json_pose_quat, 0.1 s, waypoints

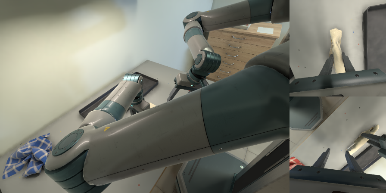R 396 52 879, 36 6 -93, 71 63 31, 65. L 511 223 795, 0 0 -100, 100 -2 0, 35. Base. Camera 194 531 1378, 48 -56 -67, -79 -61 -5
{"right": {"position": [0.396, 0.052, 0.879], "rotation": [0.152, 0.419, 0.889, 0.104], "gripper": 0.065}, "left": {"position": [0.511, 0.223, 0.795], "rotation": [0.000, 0.713, 0.701, -0.002], "gripper": 0.035}, "base": [0.000, 0.000, 0.000]}

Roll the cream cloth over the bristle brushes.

{"right": {"position": [0.397, 0.053, 0.879], "rotation": [0.153, 0.420, 0.888, 0.105]}, "left": {"position": [0.510, 0.222, 0.795], "rotation": [0.000, 0.713, 0.701, 0.000], "gripper": 0.026}, "base": [0.000, 0.000, -0.001]}
